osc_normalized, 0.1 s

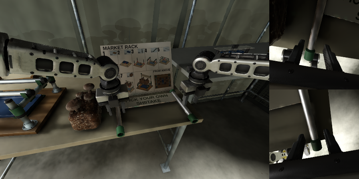R 445 -366 76, 5 -10 -99, -2 -99 10, 44. L 459 -23 84, 8 -7 -99, -3 -100 7, 44. Base. Camera 124 -20 441, 78 -18 -60, -23 -97 0

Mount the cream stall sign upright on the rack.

[0.034, -0.003, 0.018, 0.050, 0.076, -0.006, 0.20, 0.029, -0.006, 0.004, 0.044, 0.089, -0.004, 0.20, 0.000, 0.000, 0.000]
